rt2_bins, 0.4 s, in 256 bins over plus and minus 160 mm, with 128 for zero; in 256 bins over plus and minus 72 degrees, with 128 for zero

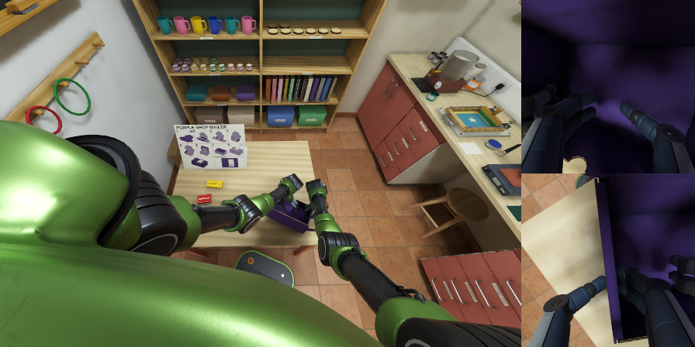R 464 -126 834, -25 11 -96, 10 99 9, 4, tips 0 -9 142, 12 12 146, -12 12 146. L 465 -3 830, -18 -40 -90, -1 91 -41, 32, tips 0 25 145, 12 -24 147, -12 -24 147. Base. Camera 91 24 1812, 47 19 -86, 38 -93 0

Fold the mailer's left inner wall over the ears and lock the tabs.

0 128 130 125 128 128 128 230 128 118 132 128 139 131 128 138 131 128 129 172 128 128 128 157 128 114 128 128 128 128 128 128 128 128 128 128
